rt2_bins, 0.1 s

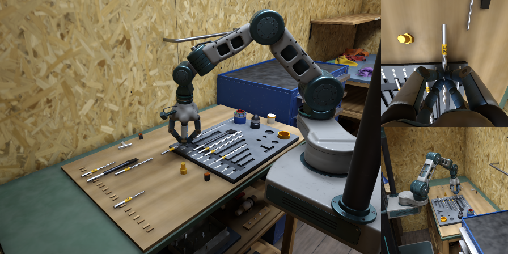R 536 133 81, 9 -3 -100, 70 -71 9, 8, tips 0 -14 157, 13 0 156, 0 13 157, -14 0 157. Base. Camera -178 757 567, 67 -62 -42, -69 -73 -3

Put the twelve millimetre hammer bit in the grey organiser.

0 115 112 128 127 130 128 255 128 129 127 127 128 127 128 127 127 129 128 127 128 128 128
